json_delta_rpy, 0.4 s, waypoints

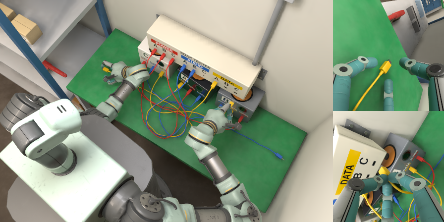R 545 -173 227, 84 3 -55, -55 -1 -84, 2, tips 0 -9 145, 9 2 147, -9 3 146. L 438 406 44, -13 81 -57, -9 57 82, 45, tips 0 30 146, 26 -15 146, -26 -15 146. Base. Camera 60 -323 1372, 27 26 -93, 63 -77 -3

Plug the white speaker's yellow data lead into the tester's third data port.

{"right": {"position": {"x": 21.4, "y": 14.9, "z": -4.0}, "rotation": {"roll": 0.0, "pitch": 0.1, "yaw": 5.4}, "grip": 0.00, "thumb": {"thumb_x": 0.0, "thumb_y": 2.1, "thumb_z": -1.0}, "index": {"index_x": -8.5, "index_y": -2.1, "index_z": -4.0}, "middle": {"middle_x": 7.8, "middle_y": -2.0, "middle_z": -4.0}}, "left": {"position": {"x": -0.6, "y": 0.6, "z": 0.1}, "thumb": {"thumb_x": 0.0, "thumb_y": 0.1, "thumb_z": 0.0}, "index": {"index_x": -0.2, "index_y": 0.5, "index_z": 0.0}, "middle": {"middle_x": -0.2, "middle_y": -0.3, "middle_z": 0.7}}, "base": {"forward": 0.5, "left": 0.1, "turn_left": 0.0}}
